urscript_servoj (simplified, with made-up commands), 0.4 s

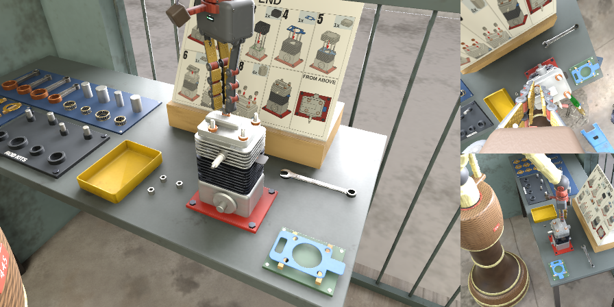R joints -21 22 37 86 0 34 2, 568 204 226, 0 0 -100, 32 -95 0, 12. Torso joints 408. Camera 403 -329 542, 24 75 -62, 95 -31 -1
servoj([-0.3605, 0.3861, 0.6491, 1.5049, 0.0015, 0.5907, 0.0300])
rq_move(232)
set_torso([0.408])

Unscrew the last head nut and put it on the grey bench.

servoj([-0.3599, 0.3828, 0.6506, 1.5088, -0.0006, 0.5879, -0.9534])
rq_move(239)
